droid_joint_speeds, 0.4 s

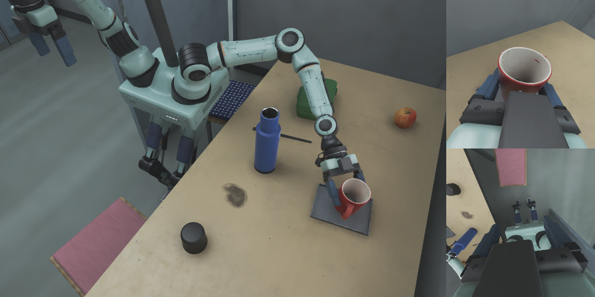R joints -47 21 2 62 -21 106 43, 297 10 446, 0 0 -100, 0 -100 0, 94. L joints -49 -67 -99 89 -15 -1 -60, 88 798 80, 63 63 -46, 70 -71 0, 78. Torso joints 286. Camera 650 740 845, -54 -36 -76, -51 86 -4

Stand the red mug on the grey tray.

[0.00, 0.00, 0.00, 0.00, 0.00, 0.00, 0.00, 0.00, -0.03, -0.13, 0.00, -0.03, -0.06, -0.01, -0.05, 0.26, 0.000]
